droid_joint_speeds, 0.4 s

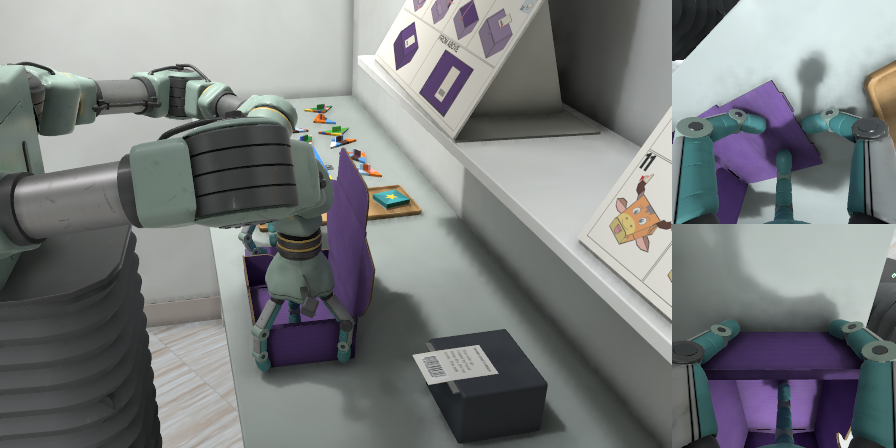R joints 106 18 -120 104 -102 75 87, 461 -68 779, 0 -2 -100, -89 46 -1, 110, tips 0 -63 147, 55 32 146, -54 31 147. L joints 72 52 -78 114 -131 105 119, 447 238 763, 1 -11 -99, -5 99 -11, 43, tips 0 30 133, 26 -15 132, -26 -15 132. Torso joints 235. Base. Camera 388 -908 1386, 13 89 -44, 99 -14 1

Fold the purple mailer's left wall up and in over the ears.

[0.00, 0.00, 0.00, 0.00, 0.00, 0.00, 0.00, 0.19, 0.000, 0.000, 0.000, 0.000, 0.000, 0.000, -0.003, 0.002, -0.003, -0.11, 0.10, 0.20, 0.01, 0.21, -0.18, -0.04, 0.69, 0.000, 0.000, 0.000, 0.000, 0.000, 0.000, 0.000, 0.000, 0.000, 0.000, 0.000, 0.000, 0.000]
